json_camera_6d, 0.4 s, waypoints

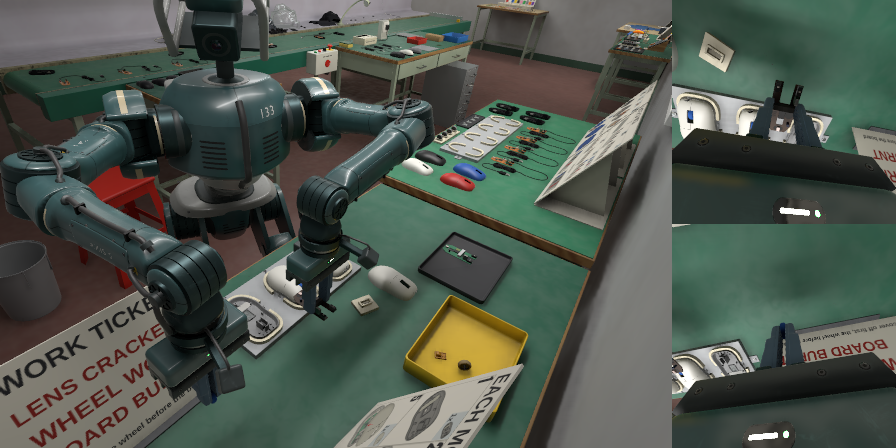R -170 224 527, -8 81 58, -62 41 -67, 6. L -34 136 700, -7 82 57, -62 41 -67, 29. Base. Camera 601, 7 -82 -57
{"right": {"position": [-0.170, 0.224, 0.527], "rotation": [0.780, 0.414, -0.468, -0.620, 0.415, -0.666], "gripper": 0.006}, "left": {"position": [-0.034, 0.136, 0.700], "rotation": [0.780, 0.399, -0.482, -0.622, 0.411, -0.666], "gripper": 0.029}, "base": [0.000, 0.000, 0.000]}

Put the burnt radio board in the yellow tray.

{"right": {"position": [-0.170, 0.224, 0.527], "rotation": [0.780, 0.415, -0.468, -0.620, 0.414, -0.666], "gripper": 0.006}, "left": {"position": [0.132, 0.149, 0.701], "rotation": [0.785, 0.397, -0.476, -0.616, 0.415, -0.670], "gripper": 0.018}, "base": [0.000, 0.000, 0.000]}
